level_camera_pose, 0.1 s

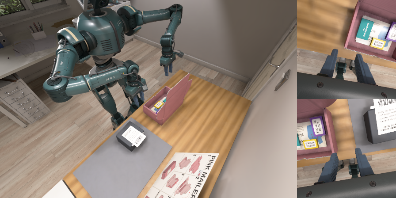R -57 599 503, 14 98 -11, -61 0 -79, 36. L 128 595 742, 14 98 -12, -62 0 -78, 36. Base. Camera 1621, -1 76 65, 100 1 0
R486650376514598489439500421036 L532649436514598488438500422036 B500500500

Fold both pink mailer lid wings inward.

B489528482
